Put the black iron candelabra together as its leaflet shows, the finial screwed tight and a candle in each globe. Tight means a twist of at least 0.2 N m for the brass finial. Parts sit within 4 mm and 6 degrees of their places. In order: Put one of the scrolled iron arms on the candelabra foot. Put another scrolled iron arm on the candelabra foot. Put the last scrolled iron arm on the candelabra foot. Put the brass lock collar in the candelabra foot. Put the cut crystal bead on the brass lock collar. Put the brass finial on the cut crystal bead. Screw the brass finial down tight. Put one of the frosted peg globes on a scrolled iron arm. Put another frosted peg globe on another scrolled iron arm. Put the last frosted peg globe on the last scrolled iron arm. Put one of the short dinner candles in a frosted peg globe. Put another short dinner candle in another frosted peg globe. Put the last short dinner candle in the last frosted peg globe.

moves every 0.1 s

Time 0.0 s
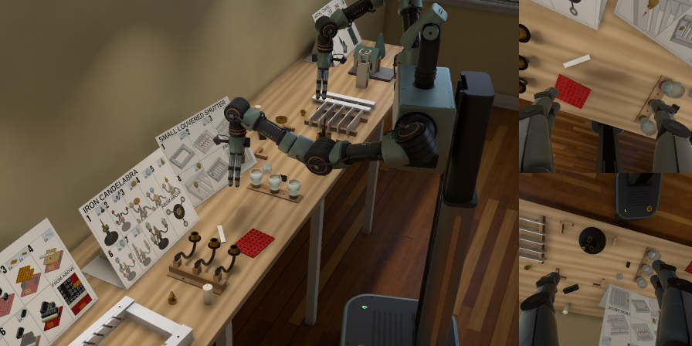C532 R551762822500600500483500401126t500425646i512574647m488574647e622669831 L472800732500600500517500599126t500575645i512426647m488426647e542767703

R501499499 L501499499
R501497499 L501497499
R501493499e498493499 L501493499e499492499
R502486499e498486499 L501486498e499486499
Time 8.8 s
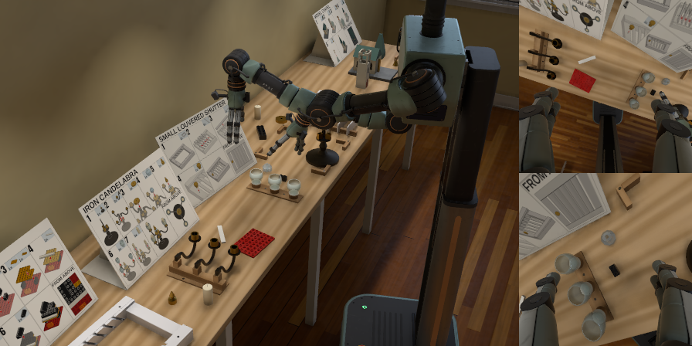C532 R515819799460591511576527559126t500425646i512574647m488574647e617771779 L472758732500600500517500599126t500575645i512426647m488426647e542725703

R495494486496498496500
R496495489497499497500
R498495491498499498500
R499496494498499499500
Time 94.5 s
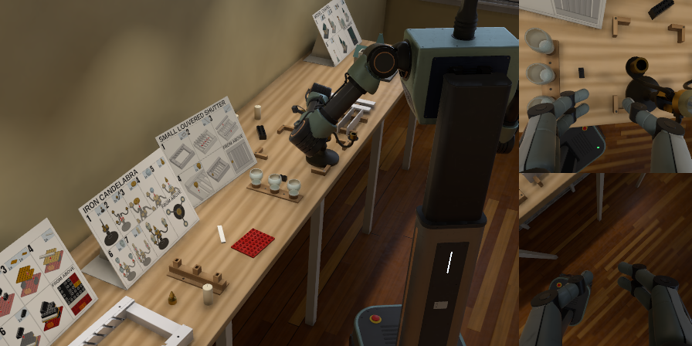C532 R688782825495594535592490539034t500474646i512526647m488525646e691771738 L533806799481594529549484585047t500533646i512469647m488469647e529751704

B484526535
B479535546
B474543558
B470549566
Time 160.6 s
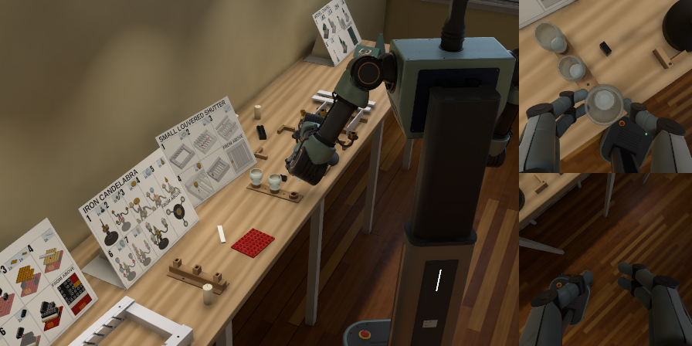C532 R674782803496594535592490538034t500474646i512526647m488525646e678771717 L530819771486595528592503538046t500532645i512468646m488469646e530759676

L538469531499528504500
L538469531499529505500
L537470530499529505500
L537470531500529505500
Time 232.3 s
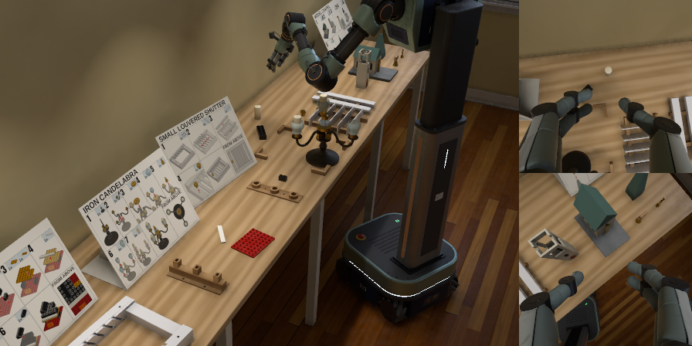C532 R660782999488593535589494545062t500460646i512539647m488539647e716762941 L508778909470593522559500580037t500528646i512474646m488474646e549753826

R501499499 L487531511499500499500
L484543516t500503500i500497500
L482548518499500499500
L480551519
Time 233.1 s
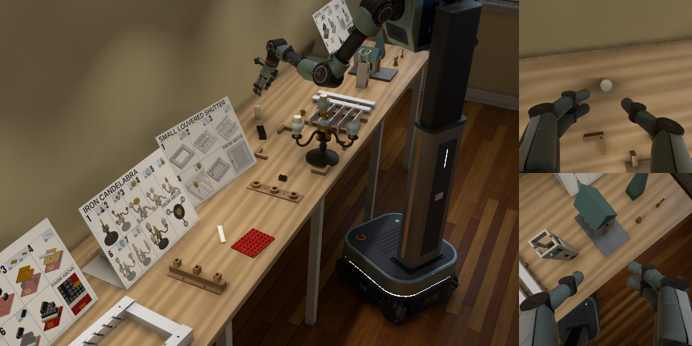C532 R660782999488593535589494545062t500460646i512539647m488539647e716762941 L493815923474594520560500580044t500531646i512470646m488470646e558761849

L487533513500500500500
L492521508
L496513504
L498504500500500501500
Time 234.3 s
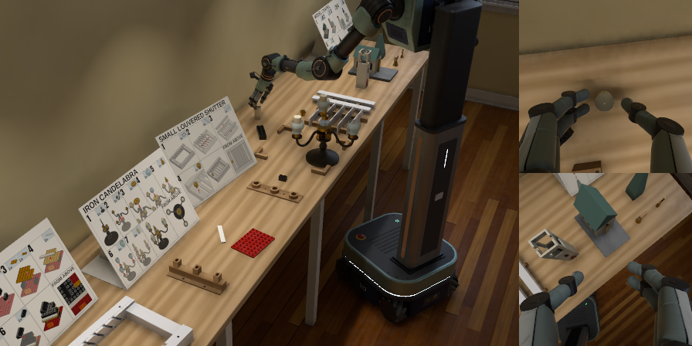C532 R660782999488593535589494545062t500460646i512539647m488539647e716762941 L489832927474595519560500580044t500531646i512470646m488470646e558759860

L501513499
L500508499
L500503499
hold
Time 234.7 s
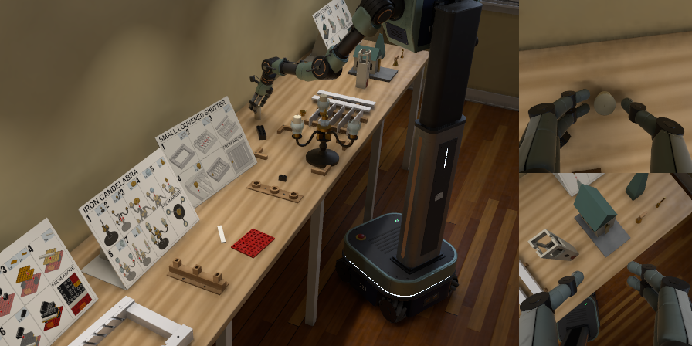C532 R660782999488593535589494545062t500460646i512539647m488539647e716762941 L489836927474595520560500580044t500531646i512470646m488470646e558759861

hold
L501499499t500496500i500504500m500504500
Lt500495500i500505500
Lt500495500m500505500
Lt500495500i500505500m500504500
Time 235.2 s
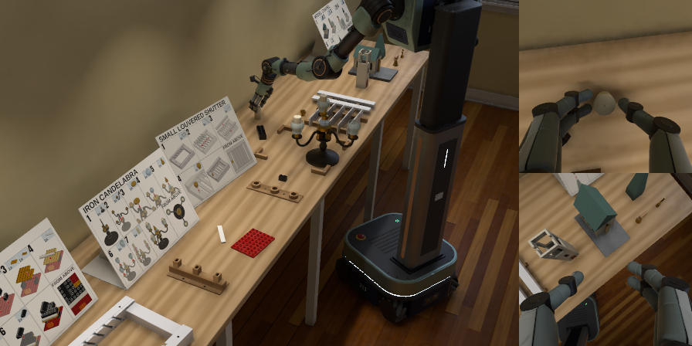C532 R660782999488593535589494545062t500460646i512539647m488539647e716762941 L489836927474595520560500580035t500526646i512475646m488474646e558759861

Lt500495500i500505500m500504500
Lt500495500i500505500m500504500
Lt500495500i500505500m500504500
Lt500495500i500505500m500504500
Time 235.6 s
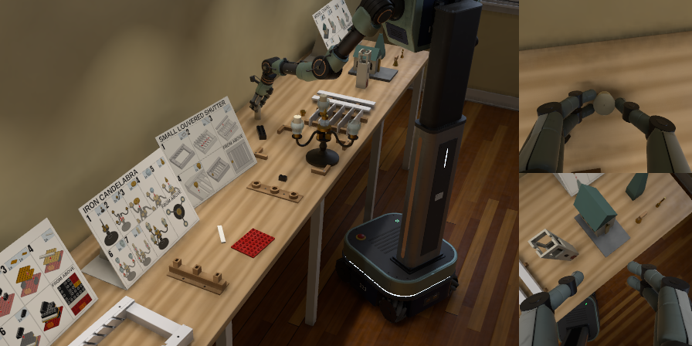C532 R660782999488593535589494545062t500460646i512539647m488539647e716762941 L489836927474595520560500580025t500521646i512480647m488478646e558759861

Lt500499500i500501500m500504500
Lm500501500
Lt500496498i500503499m500502499
Lt500492497i500506498m500503499
L500498499
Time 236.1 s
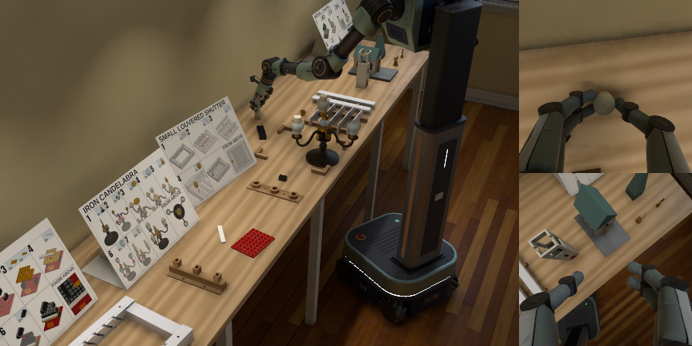C532 R660782999488593535589494545062t500460646i512539647m488539647e716762941 L489836927474595519560500580024t500520645i512480647m488479646e558759861

L500492499m500504499
L501484499
L502473499
L504464498m500505499
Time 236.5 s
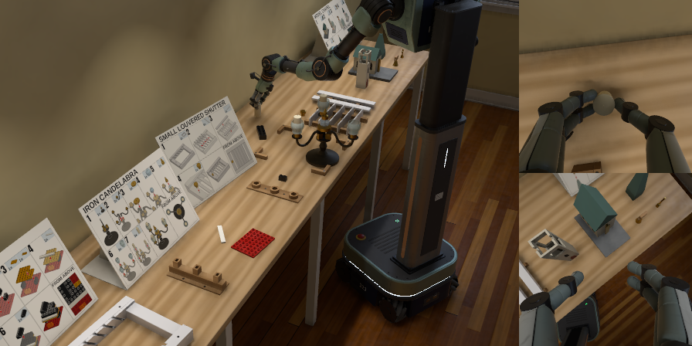C532 R660782999488593535589494545062t500460646i512539647m488539647e716762941 L489831927474595519560500580023t500520645i512480646m488479646e558759859

L512458494501502501500
L522457489501503501500t500492498i500506498
L529458485501503502500i500507498m500506498
L532456485502503502500
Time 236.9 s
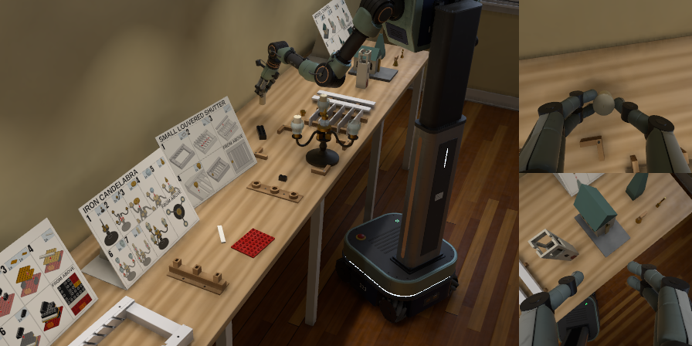C532 R660782999488593535589494545062t500460646i512539647m488539647e716762941 L496814924472594522563500578022t500519645i512480646m488479647e561763847

L532457485502504502500t500492497
L531458485501504501500
L532458485501504501500
L532458485501504502500
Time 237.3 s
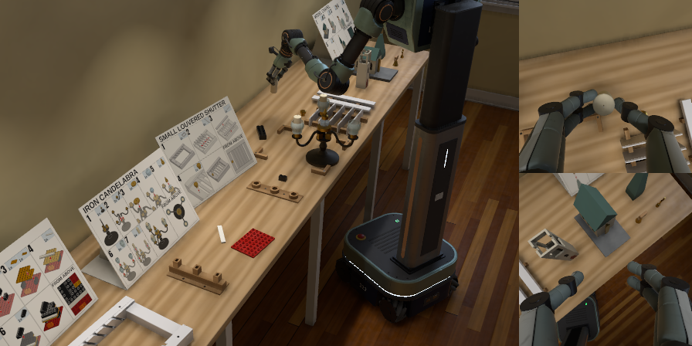C532 R660782999488593535589494545062t500460646i512539647m488539647e716762941 L508798918471592525566500575022t500519645i512481646m488479646e562763835

L531459485501503502500
L531459484501503502500
L531458484501504502500
L530459485501504502500
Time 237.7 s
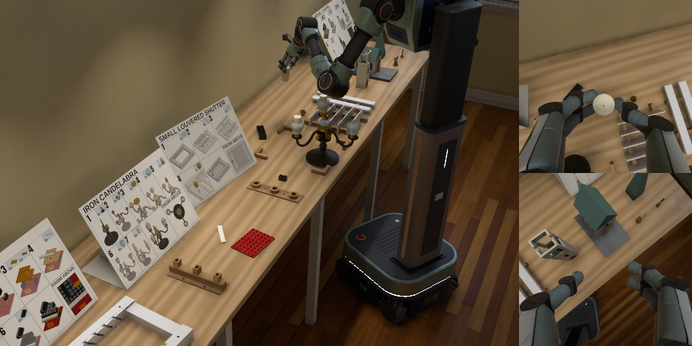C532 R660782999488593535589494545062t500460646i512539647m488539647e716762941 L522779912469591529570502571022t500519645i512481646m488479646e561761826

L525466488
L519473491501502501500
L513482494
L508488495
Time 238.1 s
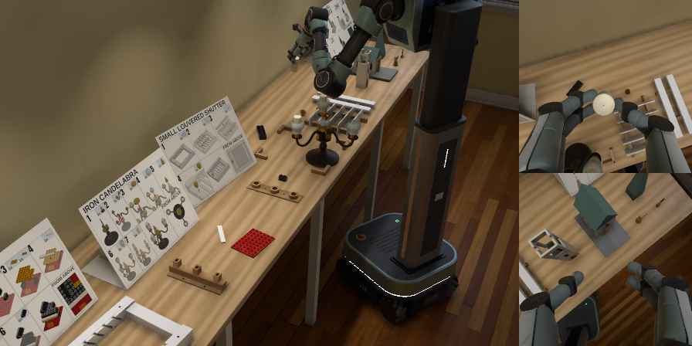C532 R660782999488593535589494545062t500460646i512539647m488539647e716762941 L530768908468590531572502569022t500519645i512481646m488479646e558758823

L505494497
L502497498
hold
hold
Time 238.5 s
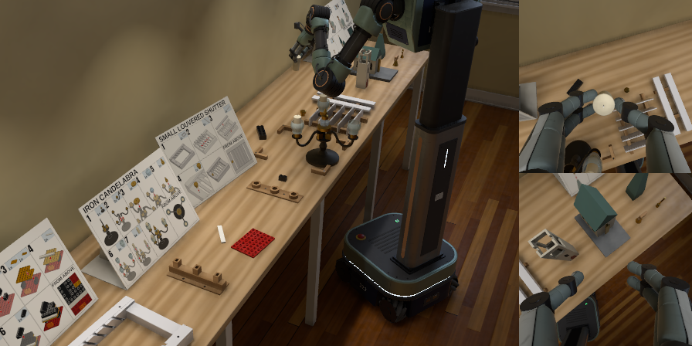C532 R660782999488593535589494545062t500460646i512539647m488539647e716762941 L531767907468590531572502569022t500519645i512481646m488479646e557758823

B497498503
B490494513
B480488528
B470482543
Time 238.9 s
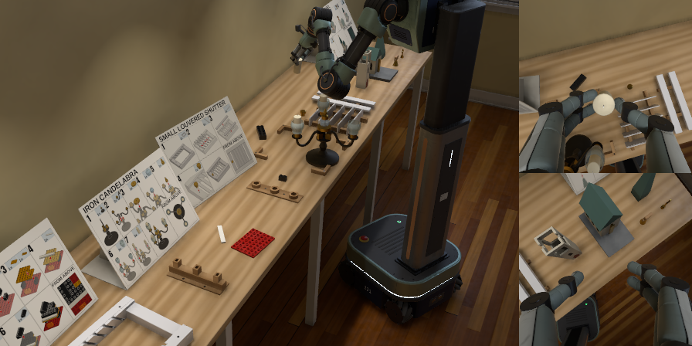C532 R657783999486593534586494550062t500460646i512539647m488539647e717762942 L533767899467590529569502573022t500519645i512481646m488479646e562757817

B462475556
B454470567
B450467573
B448466576
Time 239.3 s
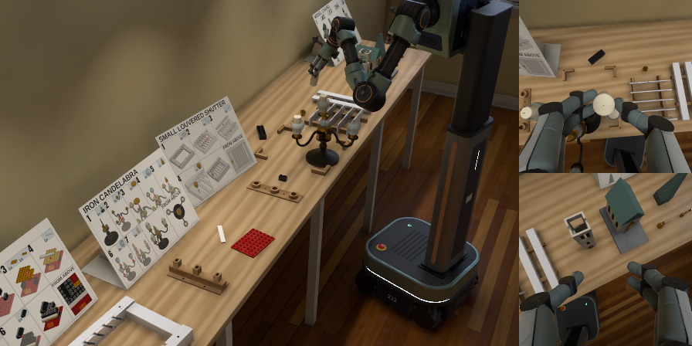C532 R651782999481593532577494563062t500460646i512539647m488539647e722762943 L548767869463590523556502583022t500519645i512481646m488479646e591757793

B449465576
B451467574
B456470567
B462476556
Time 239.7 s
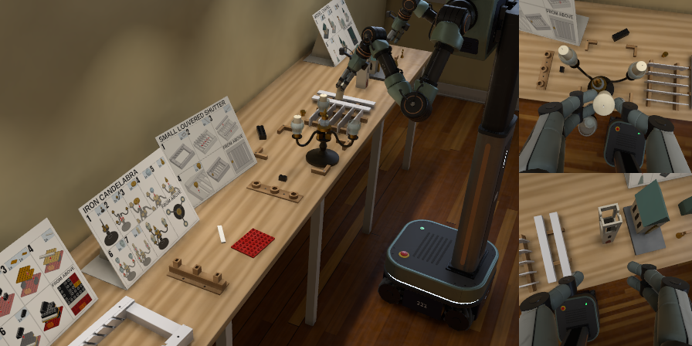C532 R644782988474593527561494579062t500460646i512539647m488539647e725763946 L574767836458590514535502593022t500519645i512481646m488479646e629758773

B470481543
B481488528
B491494514
hold
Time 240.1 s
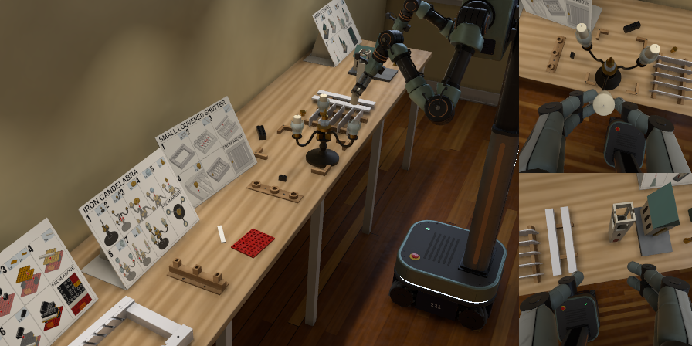C532 R643782984472593525555495583062t500460646i512539647m488539647e727763947 L584766826457590511529502596022t500519645i512481646m488479646e647758766

hold
hold
hold
hold
